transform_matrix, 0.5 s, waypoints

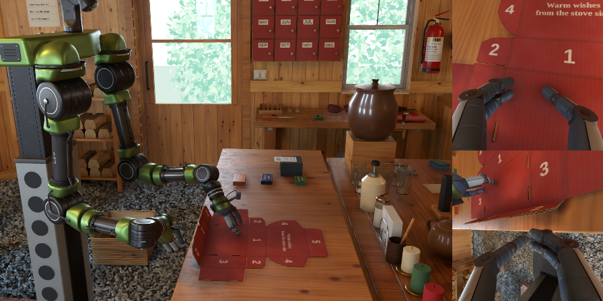R 401 -156 883, 33 55 -77, 8 -83 -56, 5, tips 0 -12 146, 12 11 147, -12 11 147. L 577 66 845, 49 19 -85, 11 -98 -16, 46, tips 0 32 146, 12 -30 147, -12 -30 147. Base. Camera 716 -1502 1650, -11 95 -30, 99 11 -1
right matrix: 0.940 0.081 0.330 0.401 -0.122 -0.826 0.550 -0.156 0.318 -0.558 -0.767 0.883; gripper: 0.005; thumb: 0.000 -0.012 0.146; index: 0.012 0.011 0.147; middle: -0.012 0.011 0.147
left matrix: 0.865 0.105 0.491 0.577 0.011 -0.981 0.192 0.066 0.502 -0.161 -0.850 0.845; gripper: 0.046; thumb: 0.000 0.032 0.146; index: 0.012 -0.030 0.147; middle: -0.012 -0.030 0.147
base: 0.000 0.000 0.000

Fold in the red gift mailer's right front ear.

right matrix: 0.931 0.040 0.362 0.411 -0.242 -0.676 0.696 -0.173 0.272 -0.736 -0.620 0.852
left matrix: 0.880 0.097 0.465 0.572 -0.009 -0.976 0.219 0.069 0.475 -0.197 -0.858 0.829; gripper: 0.054; thumb: 0.000 0.039 0.147; index: 0.012 -0.031 0.147; middle: -0.012 -0.031 0.147
